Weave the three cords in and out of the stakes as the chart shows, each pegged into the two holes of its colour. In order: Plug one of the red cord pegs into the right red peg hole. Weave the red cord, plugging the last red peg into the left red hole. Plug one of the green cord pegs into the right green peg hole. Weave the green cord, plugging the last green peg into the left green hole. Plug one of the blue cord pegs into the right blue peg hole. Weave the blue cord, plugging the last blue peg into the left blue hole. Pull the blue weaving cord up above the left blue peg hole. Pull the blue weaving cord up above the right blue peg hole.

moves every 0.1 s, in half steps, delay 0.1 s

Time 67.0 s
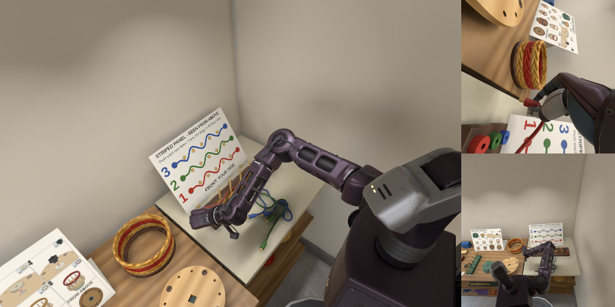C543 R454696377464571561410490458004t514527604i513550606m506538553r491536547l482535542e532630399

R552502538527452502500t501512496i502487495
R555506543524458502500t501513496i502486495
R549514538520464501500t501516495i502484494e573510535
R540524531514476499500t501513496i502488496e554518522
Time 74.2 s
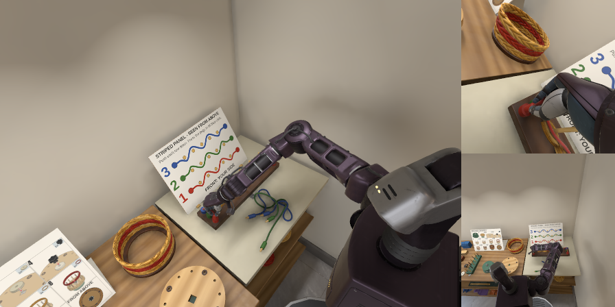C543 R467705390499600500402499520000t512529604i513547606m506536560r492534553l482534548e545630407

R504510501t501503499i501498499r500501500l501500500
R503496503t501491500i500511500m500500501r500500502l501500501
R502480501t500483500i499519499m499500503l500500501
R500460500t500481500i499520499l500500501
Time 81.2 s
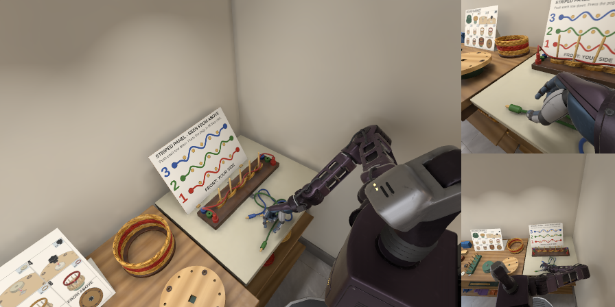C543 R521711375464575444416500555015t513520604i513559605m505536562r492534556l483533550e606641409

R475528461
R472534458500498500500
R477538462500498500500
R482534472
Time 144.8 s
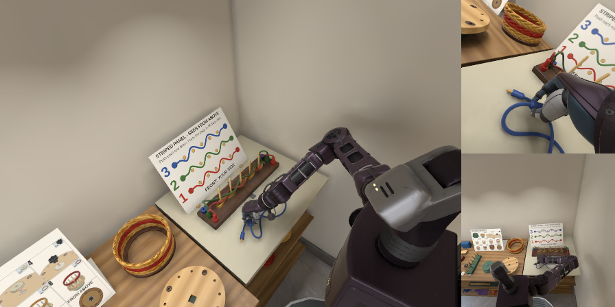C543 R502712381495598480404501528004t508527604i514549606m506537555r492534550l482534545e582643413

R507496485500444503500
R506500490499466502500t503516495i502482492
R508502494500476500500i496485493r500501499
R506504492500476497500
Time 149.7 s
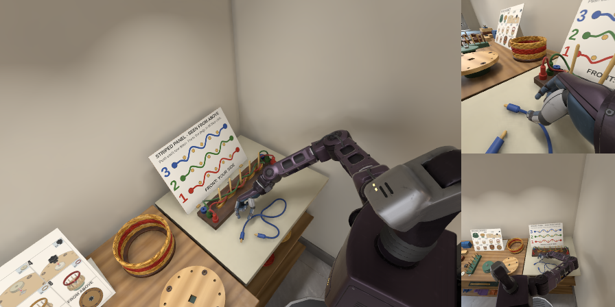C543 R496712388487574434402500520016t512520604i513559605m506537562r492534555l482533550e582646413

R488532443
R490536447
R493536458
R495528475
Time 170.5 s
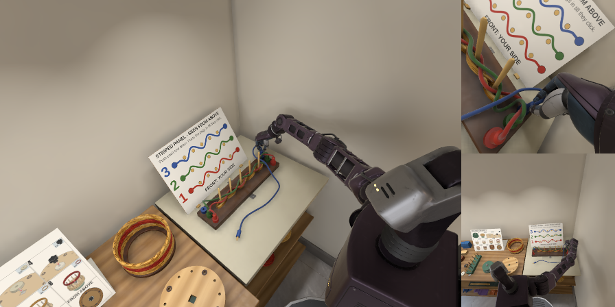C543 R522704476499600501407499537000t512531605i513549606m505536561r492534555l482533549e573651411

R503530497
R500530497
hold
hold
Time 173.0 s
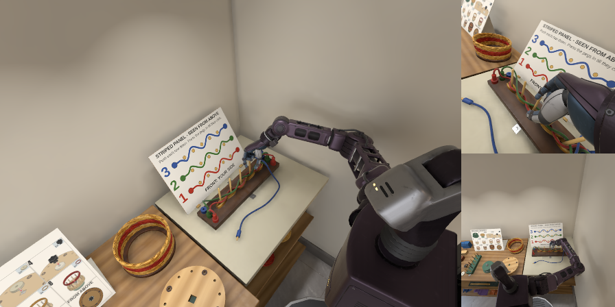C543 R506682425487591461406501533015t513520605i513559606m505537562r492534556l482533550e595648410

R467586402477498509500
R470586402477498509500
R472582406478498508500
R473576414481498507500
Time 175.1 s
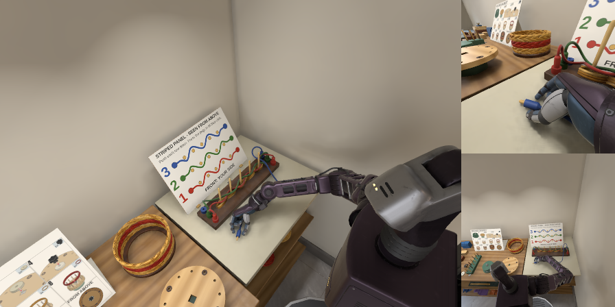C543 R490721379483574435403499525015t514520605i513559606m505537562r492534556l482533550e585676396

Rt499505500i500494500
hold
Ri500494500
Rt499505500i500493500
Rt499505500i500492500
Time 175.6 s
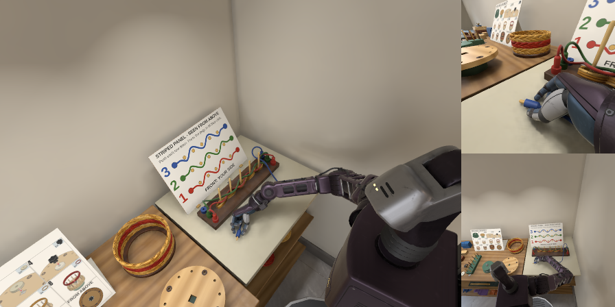C543 R490721379482574435403499526010t514524605i513555606m505537562r492534556l482533550e585676396

Rt499505500i500491499
Rt499505500i501490499
Rt500506498i502489497
Rt501516494i503480492m500500498r500500498l500500498
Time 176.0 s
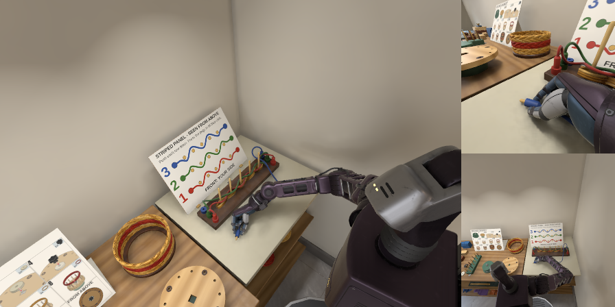C543 R490721379482574435403499526005t513527605i513552607m505537562r492534556l482533550e585676396

Rt502525489i505472486m500500497
Rt502527488i505472486r500500497l501500498
R503500497t502527488i506472486m500500497l501500498
R503494497m500500497r500500498
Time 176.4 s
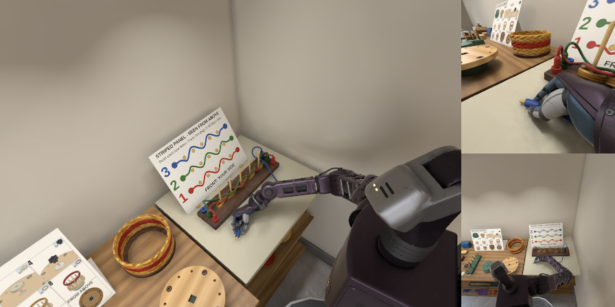C543 R490721379482574435403499526003t514527605i513550606m505537560r492534554l482533548e585676396

R501476498r500500498l500500498
R503458503501500498500t501520493i504478491m500500497r500500498l500500498
R510446516507504495500t501513496i503485495r500500498
R520442535514508493500m500500498r500500498l500500498
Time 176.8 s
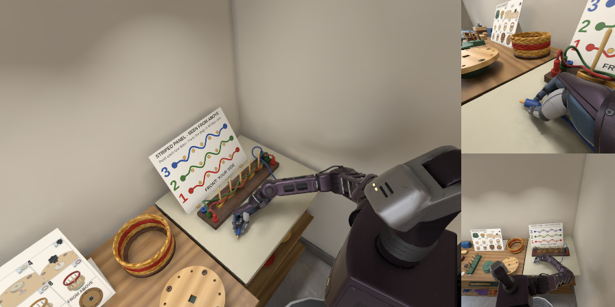C543 R491717379483574435403500526003t513528605i513550606m505537557r492534551l482533546e586674397

R535448558523514488500t501516494i503482493m500500498r500500498
R547458578533518483500t502519493i503479491m500500498r500501498l500501498
R554464592538520480500t502521492i502477490
R554468595538520480500t503524490i503475488m500501498
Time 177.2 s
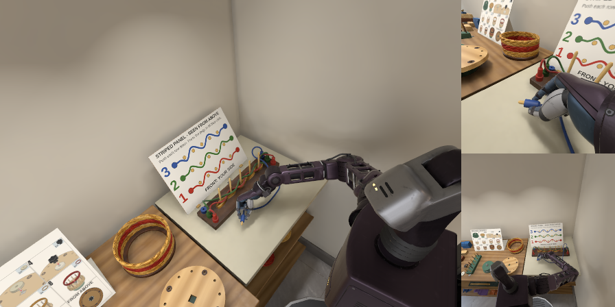C543 R497708390484584449406503534004t512527605i514550607m505537554r492534549l482533544e593664404

R555470596539520478500t502517494i503482493r500501499l500501499
R557470597539522478500t502514495i502485494
R557470594539522478500t503515495i503484494
R555470596539522478500t503514496i503485495r499501499
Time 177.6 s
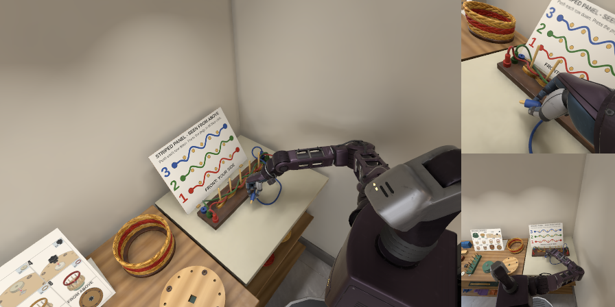C543 R508702410492596475413505548004t513527605i513550606m505538552r492535548l482535543e600653407

R554472595539520478500t502517494i503483493
R551474595538520480500t502520493i503480492
R535482586531518482500t502522491i503477490r500501500
R516490574524514486500t503524490i505476489
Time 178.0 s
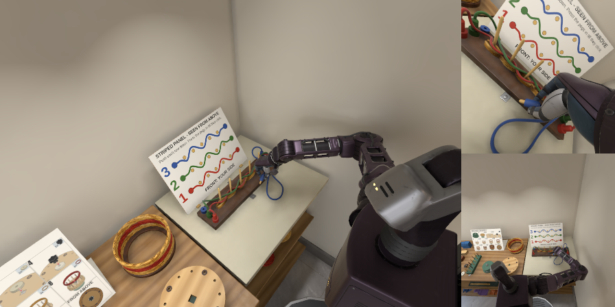C543 R520697431504600501421502561004t513527605i513550606m505538552r491536547l482535543e603646409

R499500551515508492500t503527488i505473487
R490504531509502495500t503527488i504472486
R491504514t502520492i504479491
R496502502501500498500t501513496i502485495
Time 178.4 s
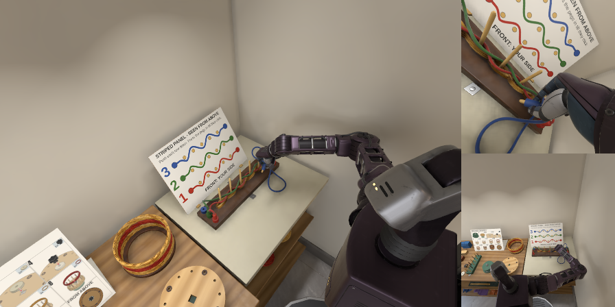C543 R521696443511599512425500567004t513528604i513550606m505538552r492536547l482535543e600648409

Ri502485495
hold
hold
R487498510
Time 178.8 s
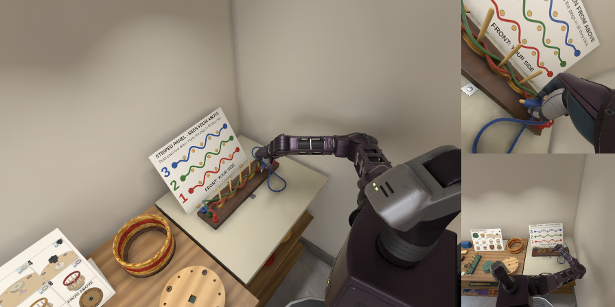C543 R521697443512598513425500567005t513527605i513550606m505538552r492536547l482535543e599648409

R471498522
R449500539
R438502550e426522504
R431502554t502516495i503484494e417516503
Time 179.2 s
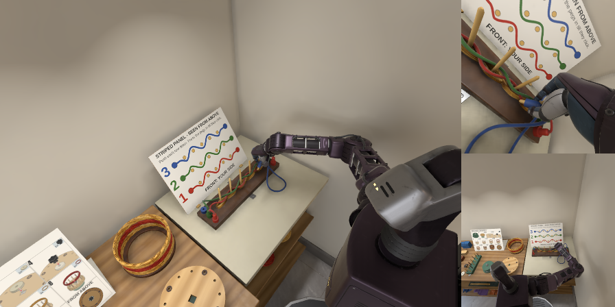C543 R516696448512599513425500567005t513527605i513550606m505538552r492536547l482535543e593652410

R431500549t502519494i503481493
R431498520502500501500t502521492i504479491
R433498486t502523491i504476490
R443498455t503525489i505474488
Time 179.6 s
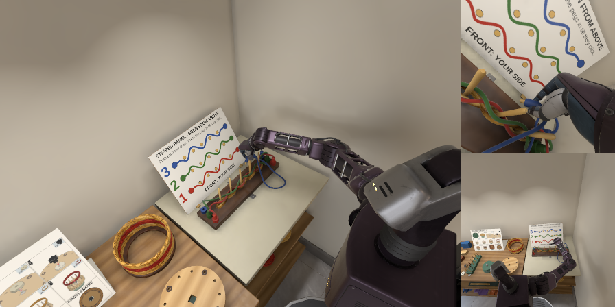C543 R502697457512599512425501567004t514527605i513550606m505538552r492536547l482535543e577654410

R458498438t502518493i504481492
R491498433t501514496i501485495
R527500434
R554498436t501517494i503482493
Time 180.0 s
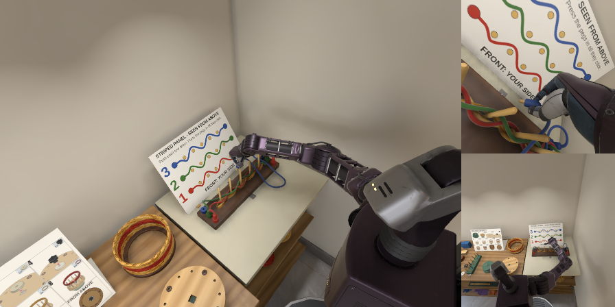C543 R494697446511599513425500567004t514527605i513550606m505538552r492536547l482535543e572657408

R564498436t502519493i504479492
R554498436t502521491i504477490
R537500434t503524490i505475489e541484503
R500500432t503526489i506473487e502484507
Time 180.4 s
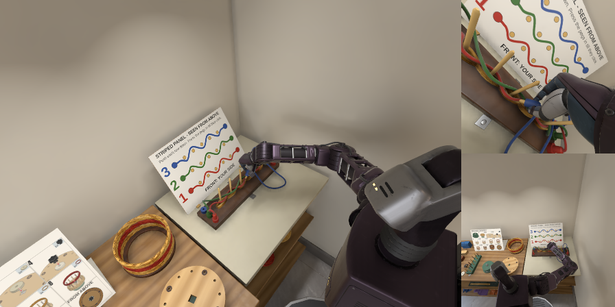C543 R504697434511599513425499567004t513528605i513550607m505538552r492536547l482535543e585657408

R466500435t503527488i505471486e465488507
R442498454e442492507
R436498480e435486506
R435498516t503523490i505475488e436482504
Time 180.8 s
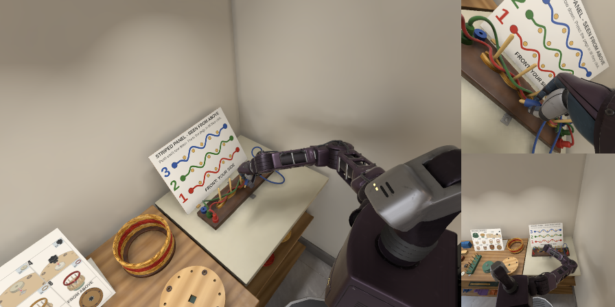C543 R500697422511599513425499567004t513528605i513550606m505538552r492536547l482535543e581655409

R433498543t501516494i503482493e438488500
R433498556t501515495i503484494e437494494
R432498550t501518494i503481493
R434498523t502521492i504479491
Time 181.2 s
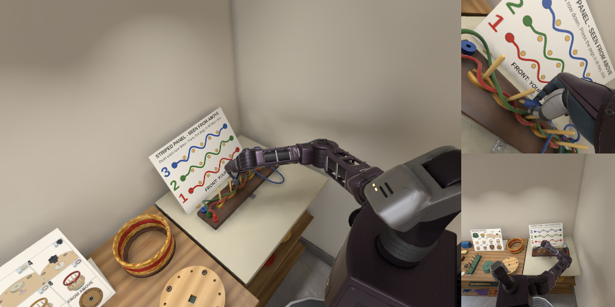C543 R487697429512599513426500567004t514527605i513550606m505538552r492536547l482535543e568652409

R437498489t502523491i504477490
R444498458t502525489i505474488
R455498439t501518493i503481492
R490498434t501514496i502485495e491496498
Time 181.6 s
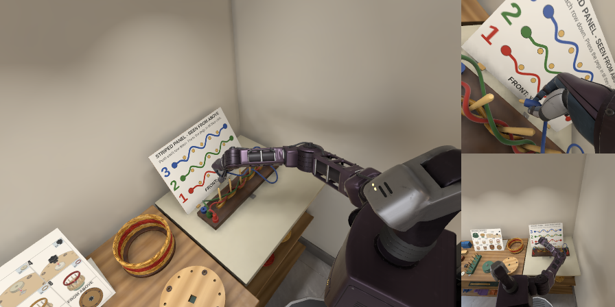C543 R474697429511599512425500567004t514527605i514550607m505538552r492536547l482535543e555653406

R525498432e521482515
R555498437t502515495i500484494e543474526
R565500435t503518493i502481492e546472526
R555500434t503521492i503478491e533464523
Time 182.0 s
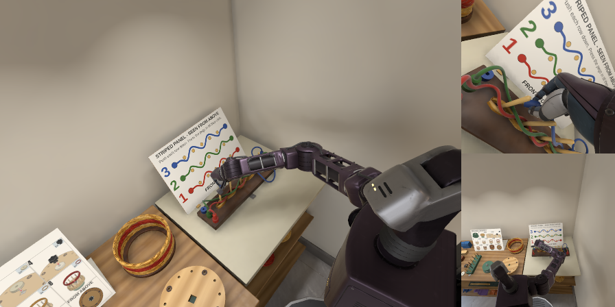C543 R477697416511598513425499567004t513527605i514550607m505538552r492536547l482535543e557651407

R537500431t503523491i502476489e509452518
R501500430t505524490i499473487e466444506
R470498433t508527488i503471485e437452491
R458498444e433466483
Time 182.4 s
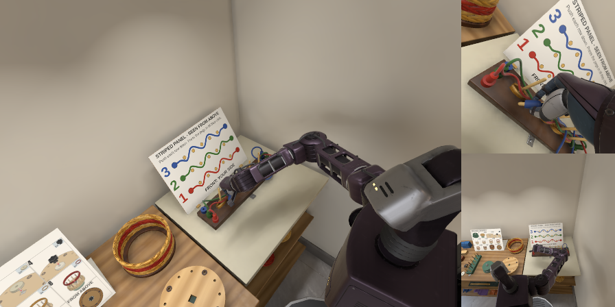C543 R484697403511599513425499567003t511528604i515550607m505538552r492536547l482535543e558642410

R465498458t507524490i504475489e450476485
R481498476t503516494i503483493e474488491
Rt500514495i502486495e490494497
hold
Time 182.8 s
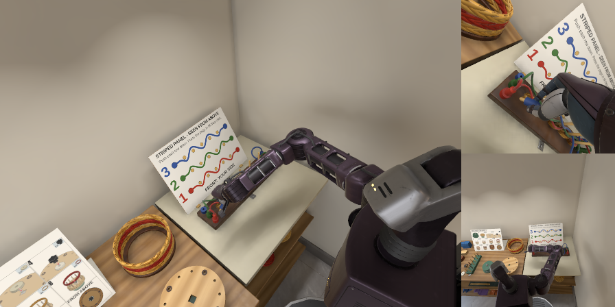C543 R477697395511599513425500567004t517528605i513550606m505538552r492536547l482535543e547637407

Rt498513496
Ri503485495
R496498502503498500500
R485496508504494501500e491488498
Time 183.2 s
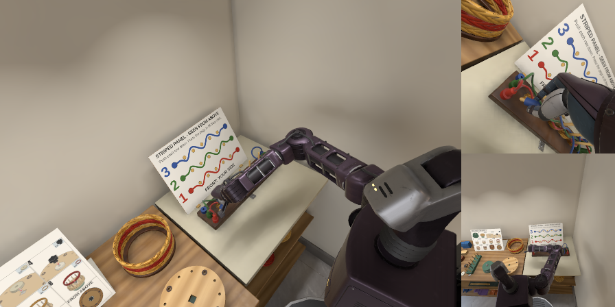C543 R477697395511599513425500567004t515527605i513550606m505538552r492536547l482535543e547637407

R467492517508486499500e485484496
R448488527513476500500e476484491
R437488528521464500500
R435490521527454502500t502517494i502482493
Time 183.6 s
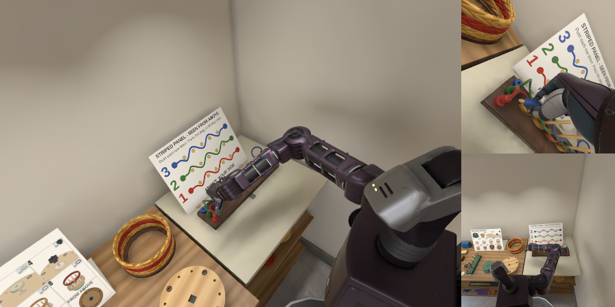C543 R471696399510598519420497559005t514527605i514550607m505538552r492536547l482535543e544635406

R438496506531444500500t501519493i502479492
R442500488534440500500t502522491i503477490
R442502470536438501500t502524490i502475488
R442502454533442501500t504526488i503473486e470498480
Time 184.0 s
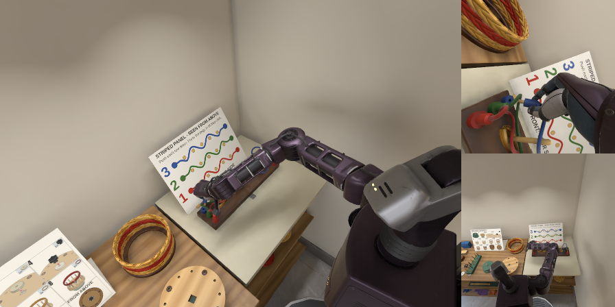C543 R458695402500592540404488526004t514527605i516550607m505538552r492536547l482535543e540634404

R443504447531444500500t503528487i505472486e465496476
R441502440531444500500t502524490i504476489e459498471
R454504449531444500500t501526489i505474488e471502478
R473508464533444501500t501527488i505473486e491500492
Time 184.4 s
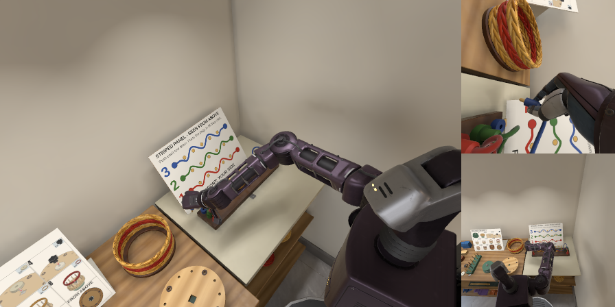C543 R446695393481581556402487484004t515528605i513549606m505538552r492536547l482535543e533634399

R503512490533440501500
R531518516534438500500
R550520534531442500500
R556524542527452499500
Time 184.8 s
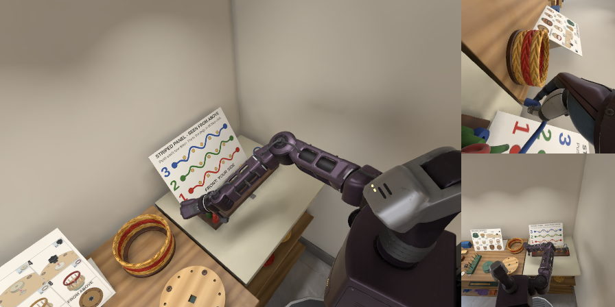C543 R444697390456567560417495445004t515528605i513549606m505538552r492536547l482535543e535634400

R550522540518468500500t501524490i504476489
R542516537510484501500t499516495i503481493
R530506530503494500500t499513496i502484494
R520494520500498500500
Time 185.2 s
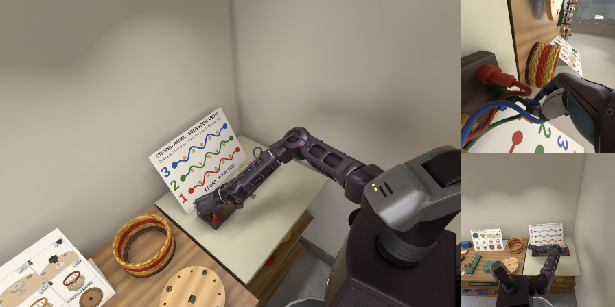C543 R453701398442559556433504426004t514528605i514550606m505538552r492536547l482535543e547636407

R512484510
R505482504
R502486501
hold
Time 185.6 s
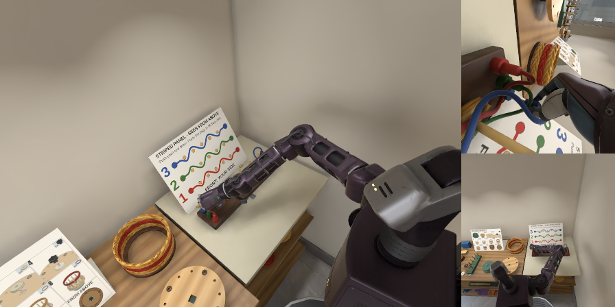C543 R456699401441559556434504425005t513526605i513549606m505538552r492536547l482535543e550635409

hold
R500498497
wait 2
R499506494t500513496i502485495
R499516492i502486495
R501524490t500512497
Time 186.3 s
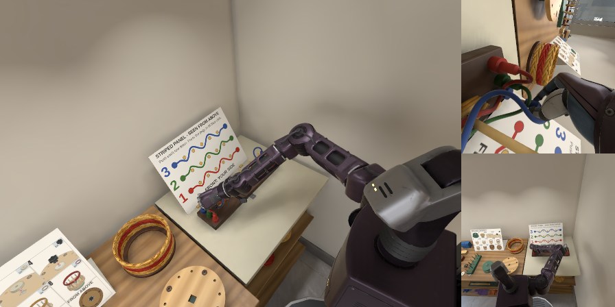C543 R456699401441559556433504426005t513526605i513549606m505538552r492536547l482535543e550635409

R501528490i502486496
R499522494i502487496
R500516497
R501512498
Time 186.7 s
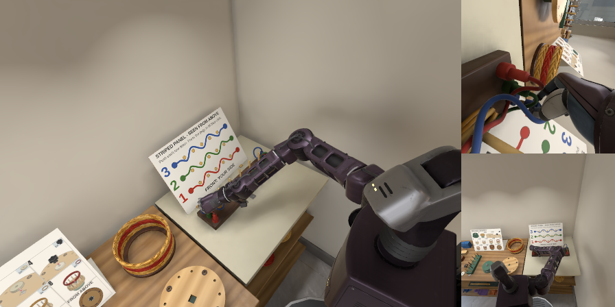C543 R456704400441559556433504425005t513526605i513549607m505538552r492536547l482535543e550639408

R500510500m500500501
R500508500
R499506502l500500501
Rt501513496i503486495
